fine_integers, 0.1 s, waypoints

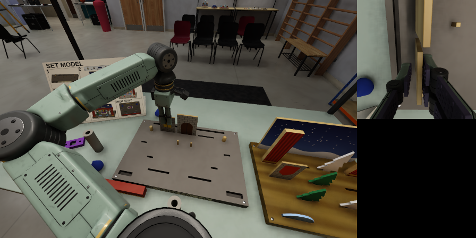R 649 -69 76, 0 0 -100, -91 41 0, 14. Base. Camera 236 -19 468, 71 -17 -69, -23 -97 0
64925,-6940,7626,17023,-26383,7,1403,0,0,0

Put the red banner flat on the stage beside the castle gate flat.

64924,-6970,7746,17013,-26414,67,1400,-1,13,1
